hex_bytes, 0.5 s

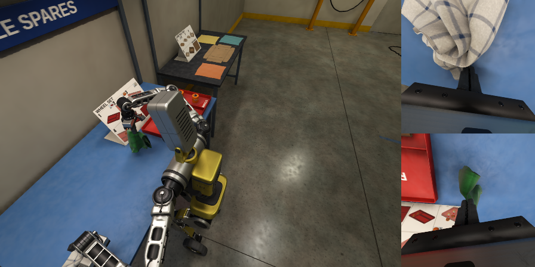R -397 812 760, -1 100 0, -4 0 -100, 3. L -437 990 146, -3 99 -10, 28 10 96, 2. Base. Camera 1005, 0 74 68, 100 0 0

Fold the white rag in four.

8387447B880F7D5931F3982D8266B47F9884900F7F800800800
